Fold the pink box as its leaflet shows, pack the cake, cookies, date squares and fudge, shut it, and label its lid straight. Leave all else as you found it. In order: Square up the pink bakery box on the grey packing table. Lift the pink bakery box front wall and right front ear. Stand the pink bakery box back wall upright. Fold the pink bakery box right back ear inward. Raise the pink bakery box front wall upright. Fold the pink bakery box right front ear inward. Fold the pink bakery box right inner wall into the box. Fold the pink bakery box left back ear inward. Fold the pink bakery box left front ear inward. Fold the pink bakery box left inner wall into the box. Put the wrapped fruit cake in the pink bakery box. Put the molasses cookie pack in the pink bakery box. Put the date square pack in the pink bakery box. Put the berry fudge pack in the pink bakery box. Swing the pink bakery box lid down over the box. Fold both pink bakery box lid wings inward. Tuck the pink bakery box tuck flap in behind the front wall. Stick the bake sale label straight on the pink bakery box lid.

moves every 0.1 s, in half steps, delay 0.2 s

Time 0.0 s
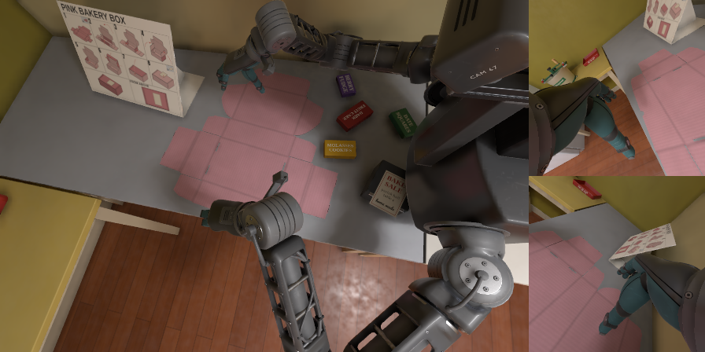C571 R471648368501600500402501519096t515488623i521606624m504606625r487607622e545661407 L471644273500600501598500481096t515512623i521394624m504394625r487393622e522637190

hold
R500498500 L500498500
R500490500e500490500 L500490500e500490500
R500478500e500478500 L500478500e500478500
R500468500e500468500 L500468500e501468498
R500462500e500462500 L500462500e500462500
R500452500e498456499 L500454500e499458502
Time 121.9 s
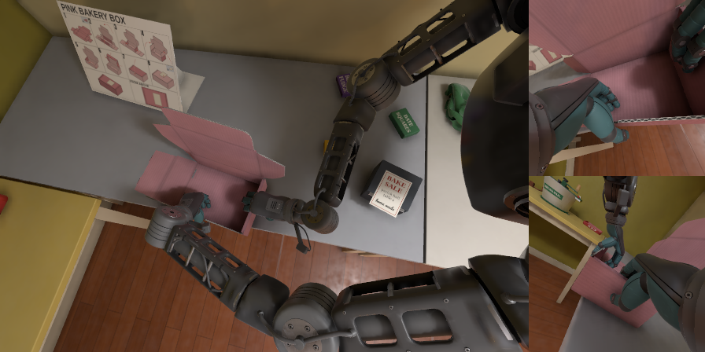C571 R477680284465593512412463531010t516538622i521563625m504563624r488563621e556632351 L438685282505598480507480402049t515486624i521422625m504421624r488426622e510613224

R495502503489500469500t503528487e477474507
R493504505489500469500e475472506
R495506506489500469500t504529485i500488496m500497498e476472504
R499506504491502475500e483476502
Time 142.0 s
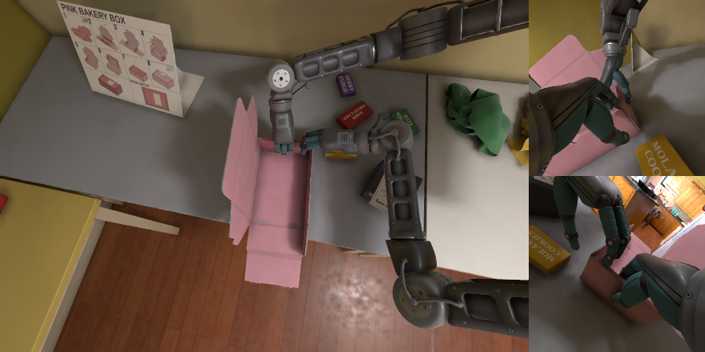C571 R503679337500600499503499400005t516541623i521562626m504561626r487558622e585620377 L525672330456589509588545487062t515490624i522411625m504416625r488416622e572644230

Li499514501
L495530491i499516501
L498518496i499519500
L498508499i499521500
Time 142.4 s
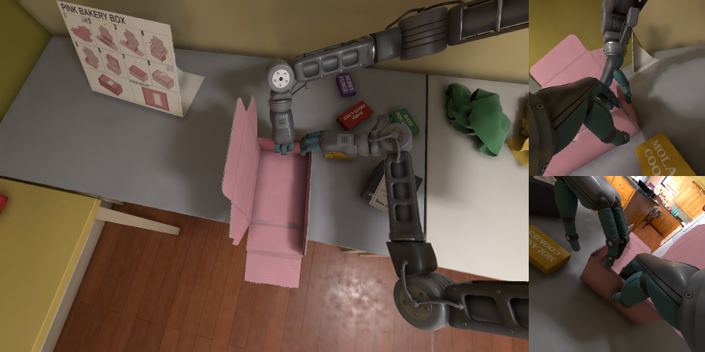C571 R503679337500600499503499400005t515541623i521562626m504561626r487558622e585620377 L525672330455589509588546487063t515490624i521409625m504416625r488416622e572644229

L500502500i499521500
L502504501i499520499
Li499517499
L502502501i500507499
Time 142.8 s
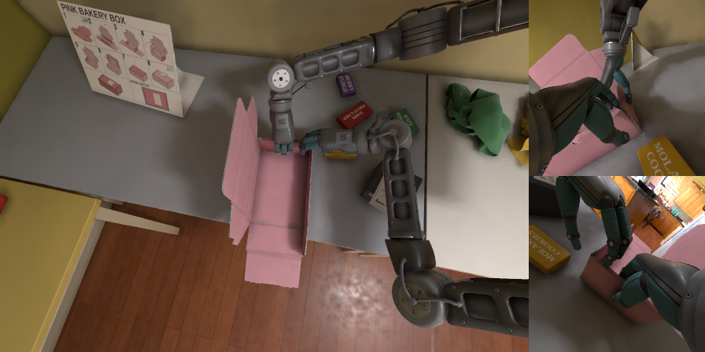C571 R503679337500600499503499400005t516541623i521562626m504561626r487558622e585620377 L524671330458590507589543487058t515490624i520419626m504416625r488416622e571644231

Li501500500
Li501496500
Li501493501
Li501491501
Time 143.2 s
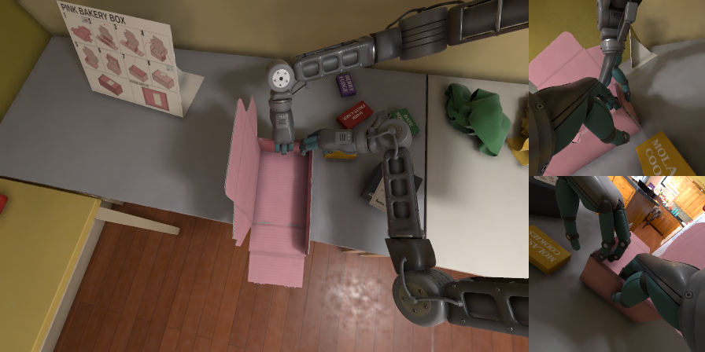C571 R503679337500600499503499400005t515541623i521562626m504561626r487558622e585620377 L525672330460591506590541487052t515490624i520431625m504416625r488416622e571644231

Li501490501
L500494503i501491500
L501482506i501491500
L499472507
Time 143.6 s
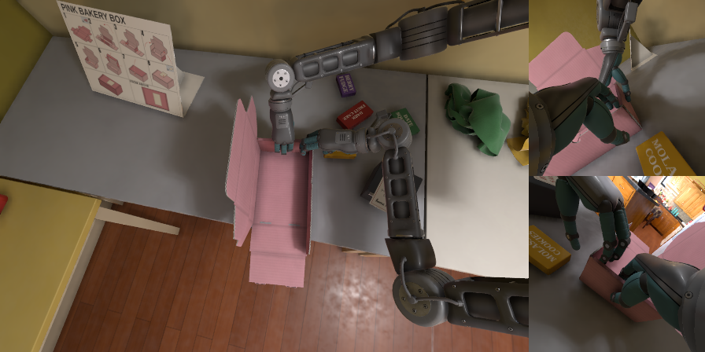C571 R503679337500600499503499400005t515541623i521562626m504561626r487558622e584620377 L525672330460591506590541487056t515490624i521422626m504416625r488416622e571644231

L501472506i500497500
L501480506i499501500
L500490503
hold
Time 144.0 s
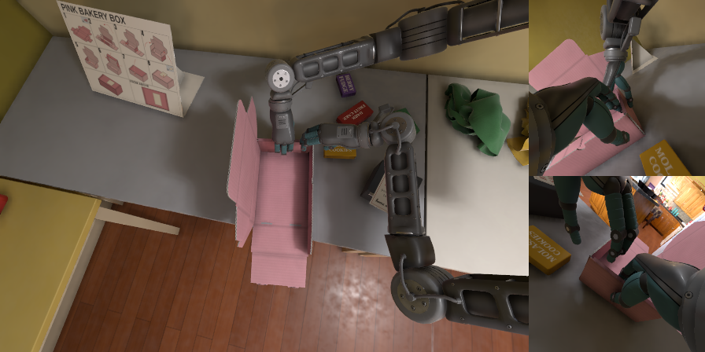C571 R503679337500600499503499400005t515541623i521562626m504561626r487558622e585620377 L525666331460591506590541487060t515490624i521415626m504416625r488416622e570643233

hold
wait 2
Rt500512495i499491497m500497499r501499500 L500506500e496496499
Rt501521490i499485494m500494498r501497499 L500510500
Rt503530484i499480491m501491496r501496499 L500512500
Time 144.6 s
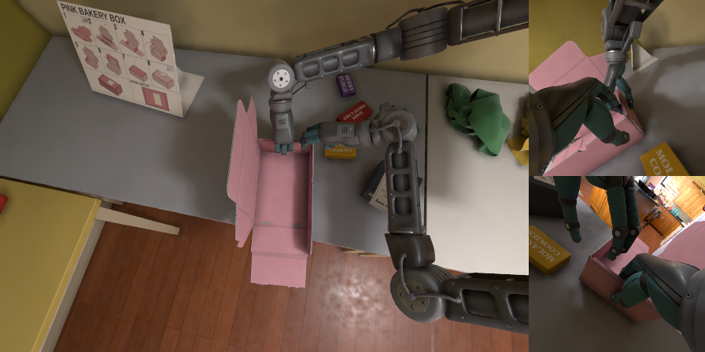C571 R503679337500600499503499400005t515541623i521562626m504561626r487558622e585620377 L525666331460591506590541487059t515490624i521416626m504416625r488416622e570643233

Rr501495498 L502512501
Ri500480492m501491496
L500502500
hold
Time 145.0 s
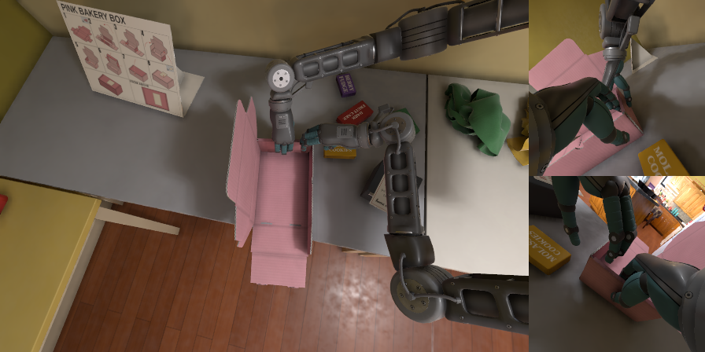C571 R503679337500600499503499400003t515542623i519561625m504560625r488558622e585620377 L525668331460591506590541487059t515490624i521416626m504416625r488416622e570643233

hold
Rt502524488i499483494m500493497r500497499 L500508500
Rt501519491i500486495m500494498 L500516497
Rt501516493i500488496m500495498r500498499 L501518496
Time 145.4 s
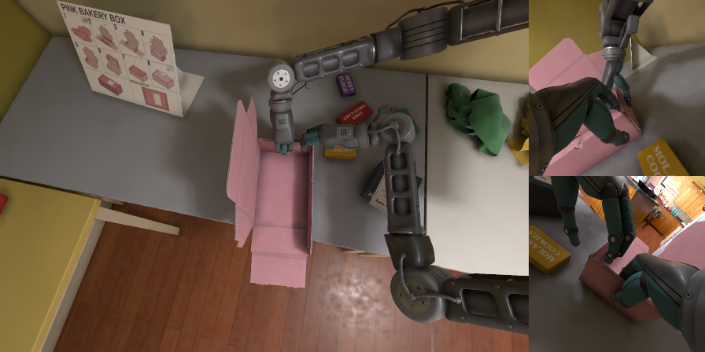C571 R503679337500600499503499400003t515542623i520561626m504560625r488558622e585620377 L525668331460591506590541487059t515490624i521416626m504416625r488416622e571643233

Rt501514494i500489496m500496498 L499514494
Rt500513495i499490497m500496499r500498500 L500512497
Rt500511496m500497499r500499500 Li500502500
Ri500491497
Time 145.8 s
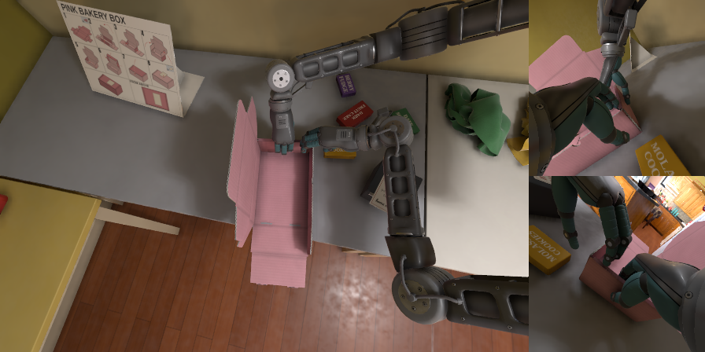C571 R503679337500600499503499400004t515542623i521562626m504560626r488559622e585620377 L525671331459591507590541487060t515490624i521415625m504416625r488416622e571644232

Rt500510496i500492497r500498499
L498510496i501503500
Rt500509497i500492498 L498516496i501504500
L498522493
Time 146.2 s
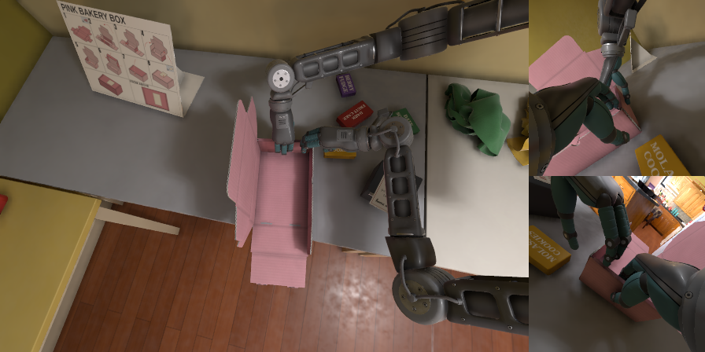C571 R503679337500600499503499400005t515541623i520562626m504561626r487559622e585620377 L525671331459591507590542487060t515490624i521414625m504416625r488416622e571644232

Rm500498499r500499500 L498528493i500505501
L497534490
L496538489i500507501
Rr500498499 L494542488i500509501
